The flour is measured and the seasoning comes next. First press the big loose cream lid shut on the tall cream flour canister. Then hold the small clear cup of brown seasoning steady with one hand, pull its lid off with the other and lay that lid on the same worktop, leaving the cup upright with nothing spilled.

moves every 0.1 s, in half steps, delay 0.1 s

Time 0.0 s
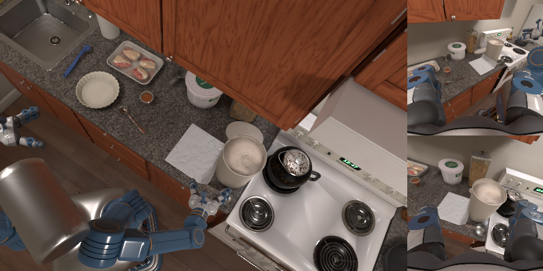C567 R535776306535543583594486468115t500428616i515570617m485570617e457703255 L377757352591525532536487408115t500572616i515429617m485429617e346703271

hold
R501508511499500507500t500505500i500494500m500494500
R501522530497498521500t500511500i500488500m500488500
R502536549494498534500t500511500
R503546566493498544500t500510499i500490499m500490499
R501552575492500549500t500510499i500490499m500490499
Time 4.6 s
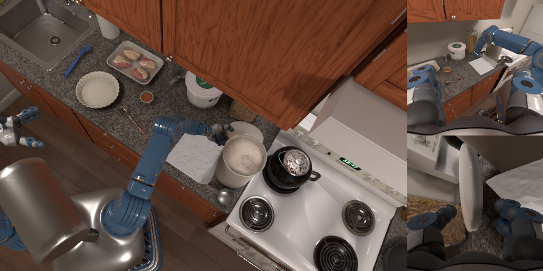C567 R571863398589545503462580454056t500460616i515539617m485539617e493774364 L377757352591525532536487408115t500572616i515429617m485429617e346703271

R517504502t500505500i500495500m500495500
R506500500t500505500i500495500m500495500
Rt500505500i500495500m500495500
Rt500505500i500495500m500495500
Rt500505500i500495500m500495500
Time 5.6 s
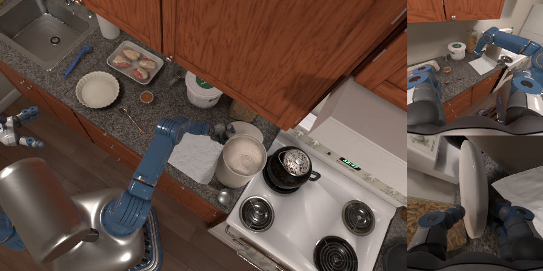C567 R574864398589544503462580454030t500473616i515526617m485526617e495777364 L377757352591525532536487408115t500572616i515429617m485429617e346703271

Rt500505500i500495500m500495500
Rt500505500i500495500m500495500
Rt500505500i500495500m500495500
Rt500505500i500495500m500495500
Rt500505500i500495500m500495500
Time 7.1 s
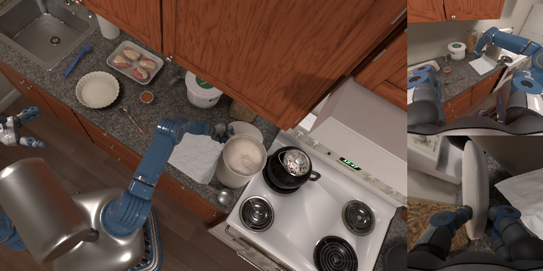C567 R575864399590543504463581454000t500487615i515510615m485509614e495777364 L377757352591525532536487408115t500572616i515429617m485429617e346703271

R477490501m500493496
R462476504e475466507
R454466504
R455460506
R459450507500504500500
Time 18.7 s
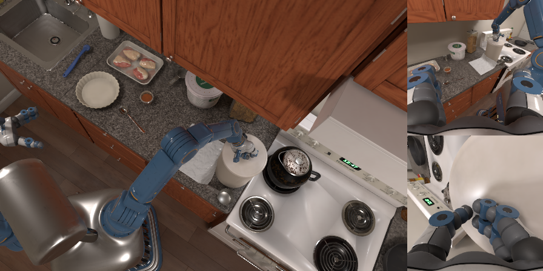C567 R584810354557579479426561529000t500485616i515505613m485505612e506721328 L376757352591525532536487408115t500572616i515429617m485429617e346703271

Ri501517507m501516507
Ri499515506m499515506
Ri499515506
hold
Rt500499500i499515505m499514505 Li500501500m500501500
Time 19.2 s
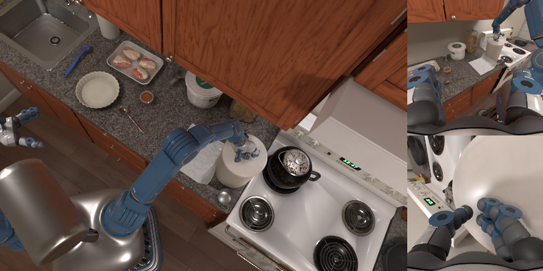C567 R586809353557579479426561529005t500485616i516513617m485513617e506720327 L377757352591525532536487408115t500572616i515429617m485429617e346703271

R493500505497498500500t500493500i499521504m499520504 L508508507499502504500t500495500i500506500m500506500
R482474505494492500500t500488500i499528502m499527502 L515522513496504507500t500488500i500512500m500512500
R457448510487482502500t500483500i500533499m500532499 L524536518495506512500t500488500i500512500m500512500
R430432510480470501500t500481500i500522496m500522496 L527546521495508514500t500489499i500511499m500511499
R413440509474462499500t500480500i500512497m500512497 L530554521495510517500t500490499i500511499m500511499
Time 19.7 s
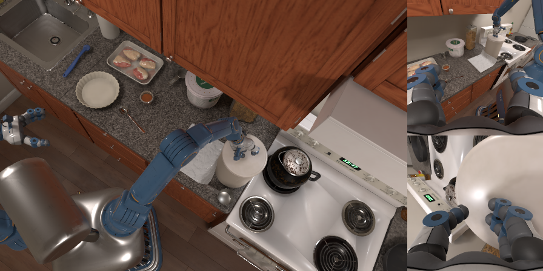C567 R579801355558579479423561517041t500474616i515538620m484537620e500713320 L381763355590532528534487407098t500562616i515441618m485441618e344704277

R411456507471458496500t500481500i500507498m500508498 L534560522494510522500t500497500i500502500m500502500
R421472511470458492500t500486500m500504500 L540564524493508523500t500483500i500513500m500513500
R429486515471458488500i500502500 L540566524494508522500t500496500i500503500m500503500
R435496520471458485500 L538566523496506523500t500490500i500509500m500509500
R438500523473458482500 L535566520496506523500t500503500i500499500m500499500
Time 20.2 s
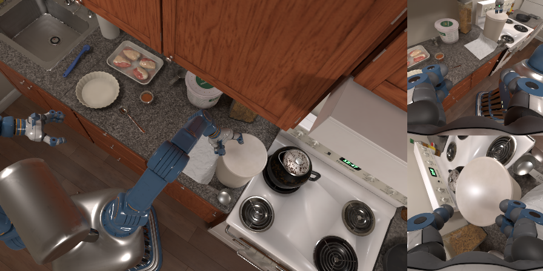C567 R558792357570570484429565474071t500453616i515547617m484547617e496706310 L390778361585549518528487405075t500549616i515451618m485451618e343707288

R441506528476456482500 L535564520497506521500t500503500
R444510533479456482500 L537564522499504523500
R446514538480456480500 L538566523500502521500
R445518542482456479500 L537566522500504521500
R444522546483456480500 L537566522501504520500
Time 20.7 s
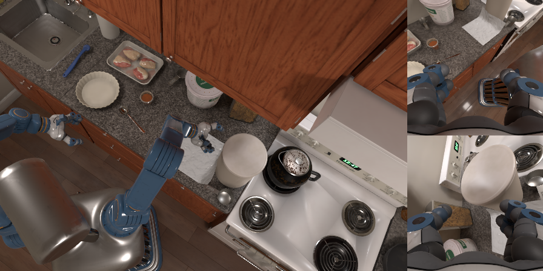C567 R542794366584554504461565435073t500452616i515547617m484547618e492706313 L400797368574566513526490404078t500551616i515451618m485451618e346711303

R442526551485454481500 L537564522503504518500
R443530553485452481500 L537564522503506518500
R440536556486452482500 L537564519503508518500
R437540559488452484500 L534560516503510518500
R433546561488452484500 L528554514504510517500
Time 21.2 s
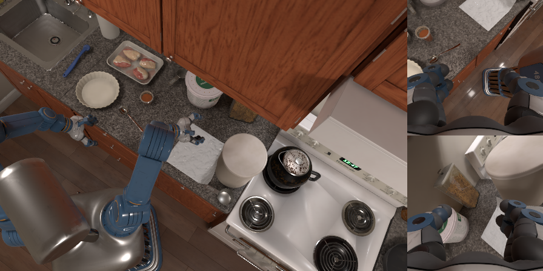C567 R525802380585540535507557418073t500452616i515547617m484547618e486711327 L411815374562578510521496402079t500552616i515451618m485451618e355718319

R432552563488452484500 L523544510504508514500
R431556564488450484500 L517534507502506510500
R432560563488450484500 L512520505502504507500
R432566563489452485500
R435570562492454485500
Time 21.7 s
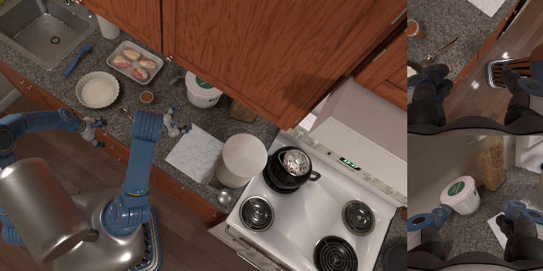C567 R506817398566534567553542427073t500452616i515547617m484547618e477723346 L416826377553585507514500401079t500552616i515451618m485451618e364723327

R436574561493454483500
R437578559492452482500
R440580559493452481500
R443582556497454479500e469590545
R443582553500454479500e469598539
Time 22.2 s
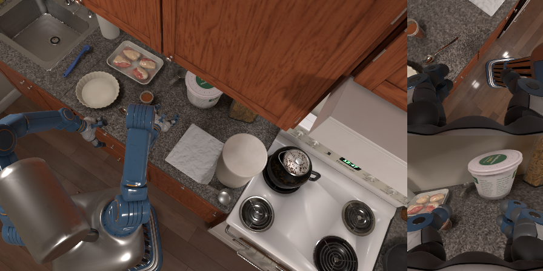C567 R487838415535531588586526456073t500452616i515547617m484547618e469744361 L416826377552585508514500401079t500552616i515451618m485451618e364722327

R442582551503452479500e471598530
R444580546505452476500
R446574540508456475500
R451568534511458478500
R458556527511464481500
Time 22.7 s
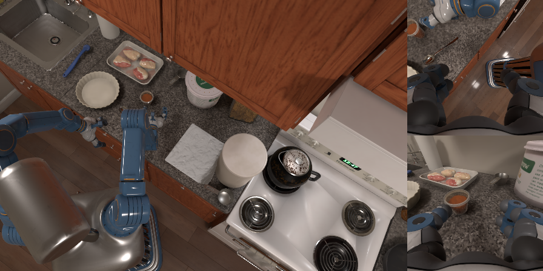C567 R471861428500524597600505499073t500452616i515547617m484547618e460772369 L416826377552585508514500401079t500552616i515451618m485451618e364723327

R469542520508472485500
R481524513505484491500
hold
hold
R503498500500500500500
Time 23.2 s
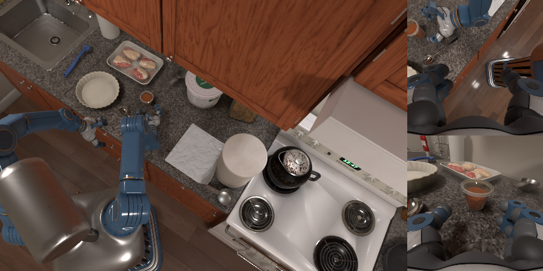C567 R463872432481519596598494521073t500452616i515547617m484547618e459786369 L416826377552585508514500401079t500552616i515451618m485451618e364723327

hold
hold
hold
hold
R500496500
hold
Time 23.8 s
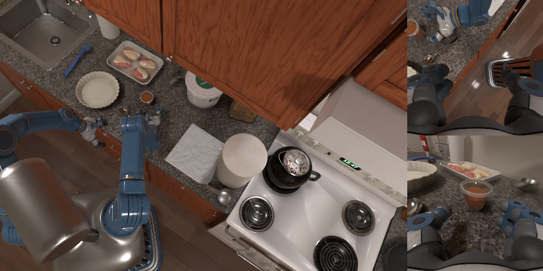C567 R463871432481519596598494521073t500452616i515547617m484547618e459786369 L416826377552585508514500401079t500552616i515451618m485451618e364723327

hold
R500502503
R498510517e491512498
R495520533
R493520542500500497500
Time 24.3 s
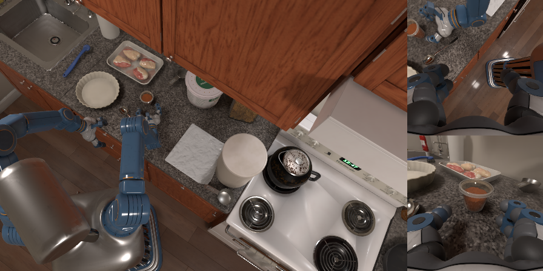C567 R463873435481519596598494521073t500452616i515547617m484547618e458787369 L417826377552585508514500401079t500552616i515451618m485451618e364722327

R496518541
R495512539
R494508534
R492502533
R493502529
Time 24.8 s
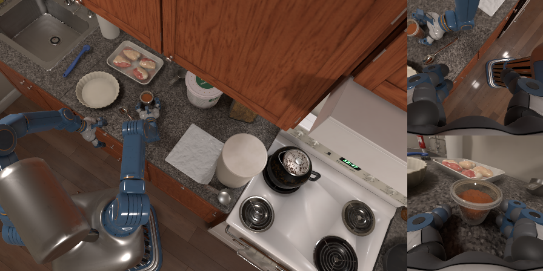C567 R461877447481519596598493521073t500452616i515547617m484547618e459794368 L417826377552585508514500401079t500552616i515451618m485451618e364722327

R497500516
hold
R500498500
hold
Rt500503500i500497500m500497500
R501500498t500508500i500491500m500492500
Rt500512500i500488500m500488500
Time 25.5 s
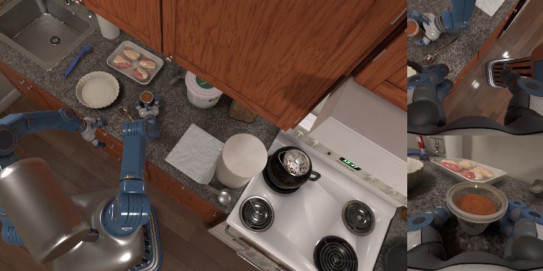C567 R460877450481519596598493521073t500452616i515547617m484547618e459796368 L416826377552585508514500401079t500552616i515451618m485451618e364722327

Rt500512500i500488500m500488500
Rt500512500i500488500m500488500
Rt500503499i500498499m500498499
Rt500511496i500490497m500493497
Rt500518492i499483494m500488495
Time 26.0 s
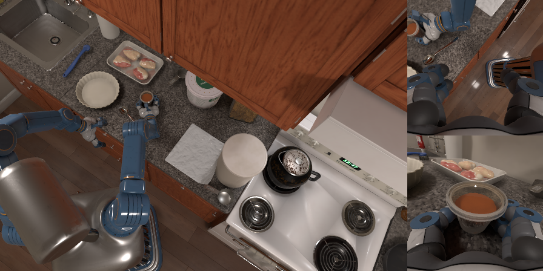C567 R460877450481519596598493521051t500463617i516538618m484534618e459796368 L416826377552585508514500401079t500552616i515451618m485451618e364722327

Rt500521491i499481494m500486495
Rt500522491i499478493m500484495
hold
Rt500520492
hold
